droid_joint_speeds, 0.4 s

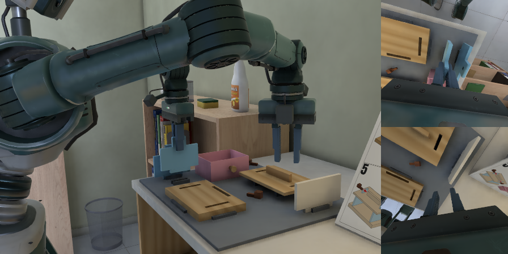R joints 109 33 -112 81 -73 82 -7, 538 -195 139, 1 -1 -100, 77 -64 1, 28. L joints 103 34 -100 116 -82 83 -92, 381 98 116, 0 0 -100, -14 99 0, 8. Torso joints 427. Base. Camera 122 -857 347, 29 94 -18, 95 -30 -4

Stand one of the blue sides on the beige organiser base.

[-0.01, -0.02, 0.00, -0.05, 0.00, 0.00, 0.04, 0.75, 0.00, -0.05, 0.01, -0.03, 0.01, 0.00, 0.02, 1.00, 0.001, 0.000, 0.000, 0.000]
